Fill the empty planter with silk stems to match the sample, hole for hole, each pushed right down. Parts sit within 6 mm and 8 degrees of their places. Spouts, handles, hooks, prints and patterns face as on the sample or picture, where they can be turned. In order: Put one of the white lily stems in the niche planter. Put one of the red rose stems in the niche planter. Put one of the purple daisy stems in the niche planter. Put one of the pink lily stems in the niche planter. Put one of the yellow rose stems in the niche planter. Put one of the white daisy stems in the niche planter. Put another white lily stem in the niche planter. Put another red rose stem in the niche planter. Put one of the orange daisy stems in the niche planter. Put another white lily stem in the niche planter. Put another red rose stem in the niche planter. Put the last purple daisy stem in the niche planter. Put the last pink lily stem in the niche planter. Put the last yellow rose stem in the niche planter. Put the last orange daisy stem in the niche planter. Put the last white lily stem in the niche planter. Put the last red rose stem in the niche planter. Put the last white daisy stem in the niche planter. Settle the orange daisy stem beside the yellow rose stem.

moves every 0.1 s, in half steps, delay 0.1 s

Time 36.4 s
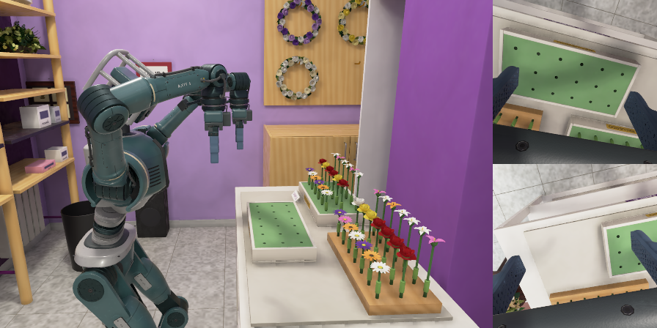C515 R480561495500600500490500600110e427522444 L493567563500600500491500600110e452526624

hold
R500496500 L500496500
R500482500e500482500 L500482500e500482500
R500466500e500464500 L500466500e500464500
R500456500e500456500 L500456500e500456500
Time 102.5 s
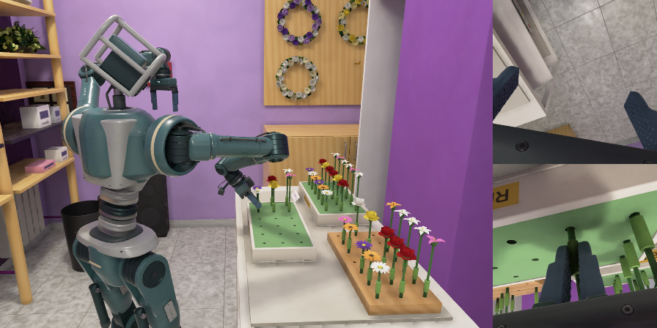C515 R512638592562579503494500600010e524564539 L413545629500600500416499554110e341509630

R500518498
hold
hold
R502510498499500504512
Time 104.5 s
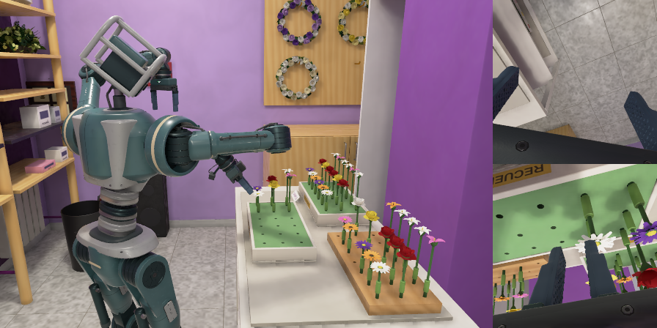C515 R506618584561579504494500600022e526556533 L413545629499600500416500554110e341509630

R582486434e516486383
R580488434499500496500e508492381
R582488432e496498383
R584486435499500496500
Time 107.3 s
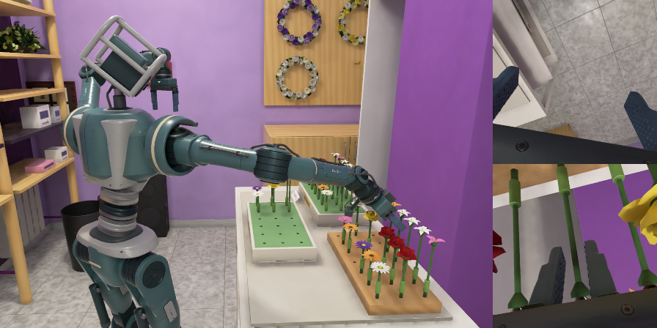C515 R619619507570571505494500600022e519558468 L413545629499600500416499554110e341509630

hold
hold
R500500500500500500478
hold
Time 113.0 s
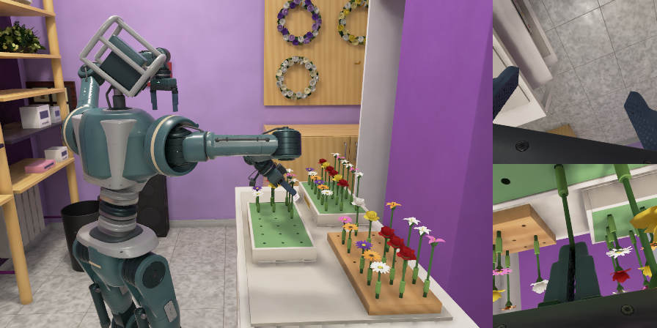C515 R545618577571570504493500600008e530555508 L413545629499600500416499554110e341509629

hold
R498496500
R498496500
R492492500
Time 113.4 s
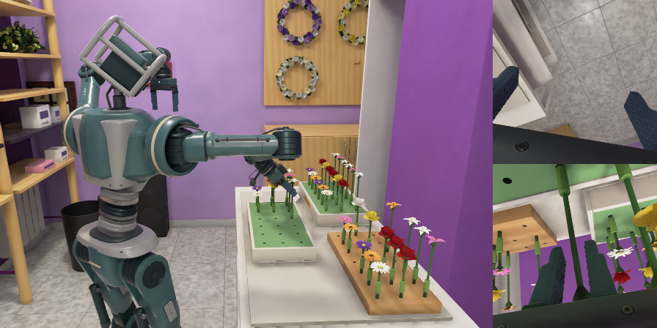C515 R545617577571571504493500600022e530555508 L413545629499600500416499554110e341509629

R484484499
R470468498
R458456496e499480506
R449448492
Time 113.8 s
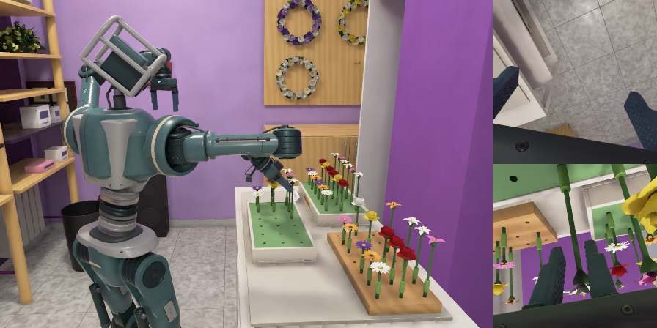C515 R540612577570571505493500600022e530554508 L413545629499600500416499554110e341509629

R452448487
R473460470
R501476451
R529492432
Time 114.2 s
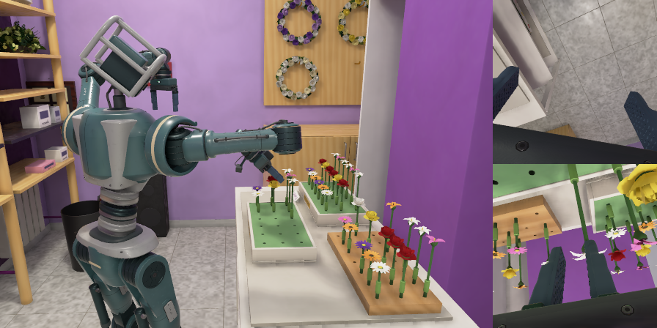C515 R533602572570571505493500600022e530550507 L413545629499600500416500554110e341509629

R550506420
R557512413
R560514412
R560514412
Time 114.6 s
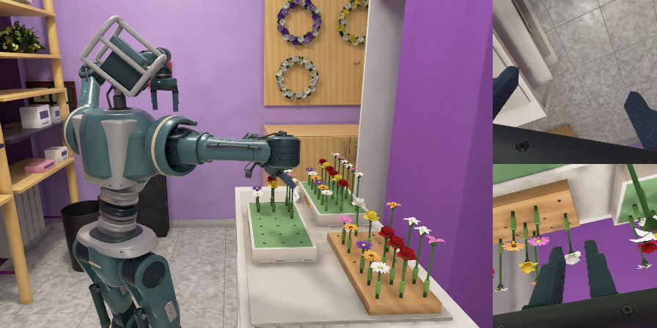C515 R543603554570571505493500600022e526554483 L413545629499600500416500554110e341509629

R562514412
R562514410
R560514410500502500500e431528416
R560512410e432528430
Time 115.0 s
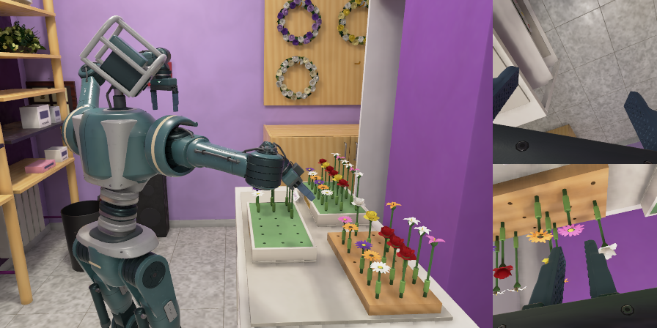C515 R557607534571571505493500600022e513560460 L413545629499600500416500554110e341509629

R562514412e438520443
R562514412e444512455
R560512412500500500500e450508464
R560514410e457506471
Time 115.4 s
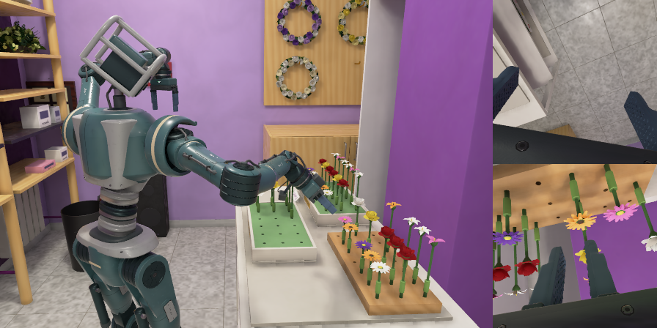C515 R571609515571571504494500600022e499564447 L413545629499600500416500554110e341509629

R559514414e467504480
R560516422e483502491
R557522434e494502497
R556530452
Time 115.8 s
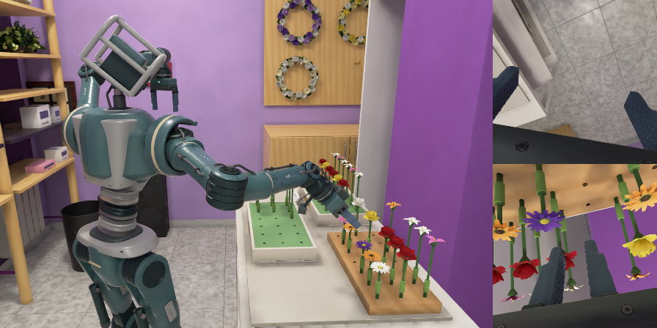C515 R584613496571571504494500600022e492565442 L413545629499600500416499554110e341509629

R554538472
R553546490
R551548500
R546546505
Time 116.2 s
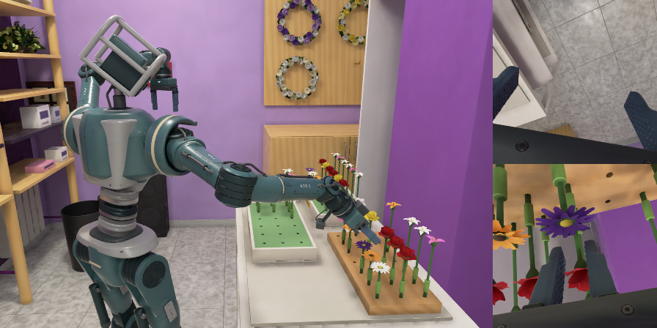C515 R596622491571570505494500600022e497565445 L413545629500600500416499554110e341509629

R540540504
R528526501
R516514501
R506508501
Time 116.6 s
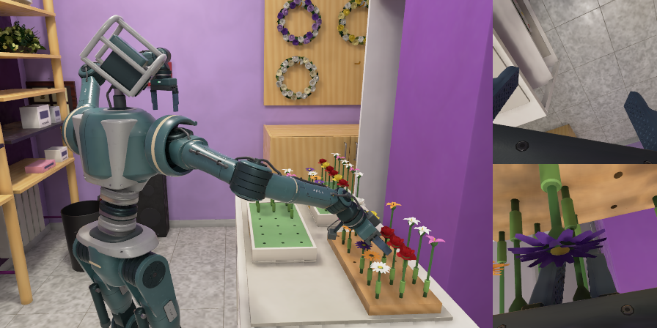C515 R604630491571570504494500600022e505564452 L413545629499600500416499554110e341509629

hold
hold
hold
R500500500500500502478
hold
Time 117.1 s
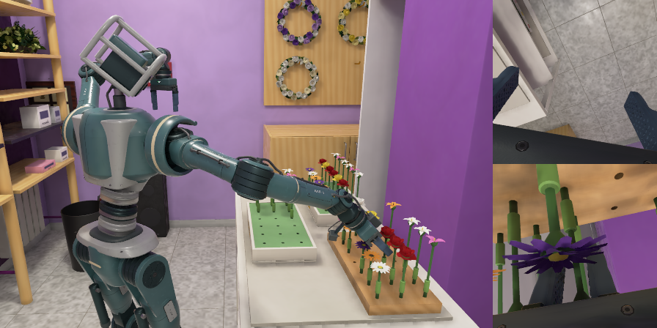C515 R604630491571571504494500600022e506563453 L413545629499600500416499554110e341509629

hold
hold
hold
hold
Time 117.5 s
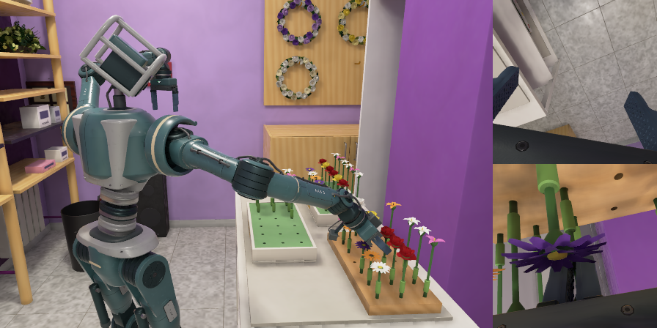C515 R604630491570571504494500600004e507563453 L413545629499600500416499554110e341509629

R500494500
R500486500
R498470500
R498450500e486504487
R493440507e481508484
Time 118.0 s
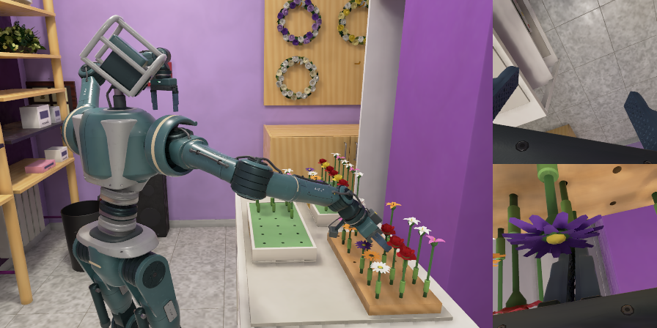C515 R604627491570571504494500600004e505563452 L413545629499600500416499554110e341509629

R481438515
R464448528
R445468540
R429484552
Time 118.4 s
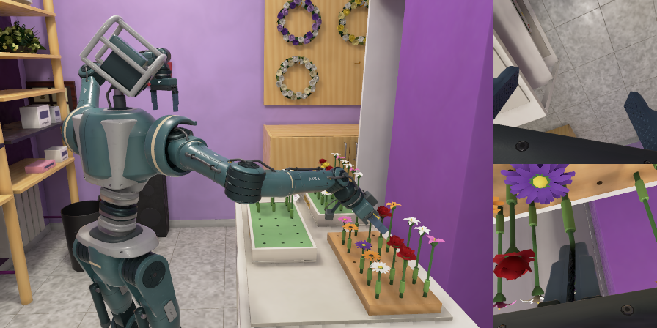C515 R600614494570571504494500600004e501564448 L413545629499600500416499554110e341509629

R420494558e482506486
R417496564e491508494
R418498566500500500500e502506502
R421500571
